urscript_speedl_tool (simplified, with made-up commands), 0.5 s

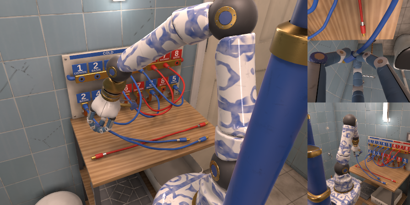R -164 527 643, -32 94 9, -19 3 -98, 7, tips 0 -26 145, 2 1 145, -7 1 147. Base. Camera 675, 2 54 84, 100 -4 0

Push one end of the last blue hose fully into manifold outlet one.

speedl(in_tool([-0.173, -0.172, -0.068, 0.30, 0.01, 1.01]), a=5)
rq_move(197)
set_thumb([0.000, 0.000, 0.000])
set_index([0.000, 0.000, 0.000])
set_middle([0.000, 0.000, 0.000])
set_base([0.000, 0.000, 0.000])
